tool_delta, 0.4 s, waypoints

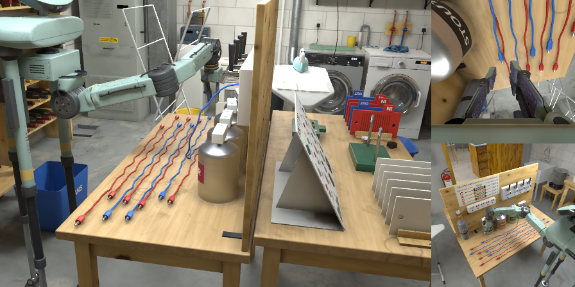R 2 487 1830, 7 97 23, -91 -4 42, 27. Base. Camera 1458, 1 36 93, 100 -3 0

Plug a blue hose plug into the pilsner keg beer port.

R459495568501511479500
